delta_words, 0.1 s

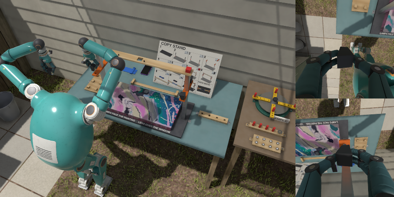R -455 1223 1402, 5 99 12, -92 -1 40, 25, tips 0 -22 145, 12 20 146, -12 21 146. L -773 1229 1380, -1 100 -2, 93 0 -37, 26, tips 0 22 145, 12 -21 146, -12 -21 146. Base. Camera 2346, -3 75 66, 100 4 0

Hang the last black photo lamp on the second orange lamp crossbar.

R right 3 down 18 away 1 tipaway 1 cw 1 tipleft 2 close 15t500524490i500478491m500477490 L right 0 close 15t500475490i500523491m500522491 B500500500
